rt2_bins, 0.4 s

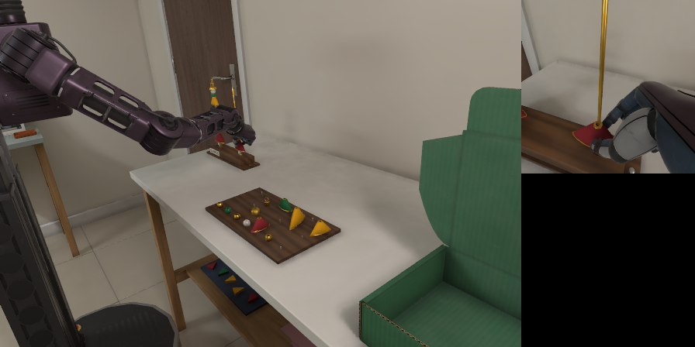R 615 17 80, -3 58 -81, 100 8 2, 8, tips 13 25 105, 13 53 106, 6 38 52, -8 36 47, -18 35 43. Base. Camera 110 -1112 458, 42 83 -38, 87 -48 -9

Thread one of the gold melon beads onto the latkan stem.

0 128 128 128 128 128 128 208 128 125 128 128 131 128 128 127 133 128 128 132 128 127 132 128 128 128
